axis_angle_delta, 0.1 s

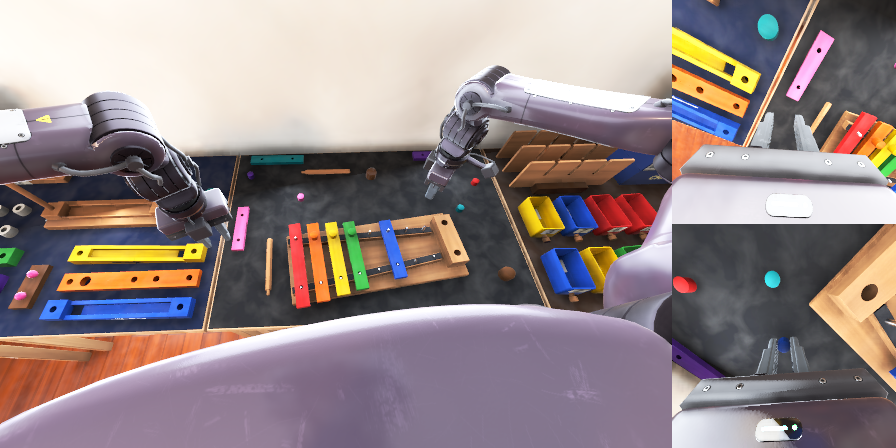R 492 -348 790, 0 0 -100, -72 70 0, 17. L 415 188 862, 0 0 -100, 24 -97 0, 30. Base. Camera 121 -14 1363, 48 -9 -87, -19 -98 0

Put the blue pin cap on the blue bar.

right position: -1.4 2.1 3.8; rotation: 0.03 0.03 1.00 2.0; gripper: 0.0
left position: 0.0 0.0 0.0; rotation: -0.65 -0.73 -0.22 0.1
base: 0.0 0.0 0.0
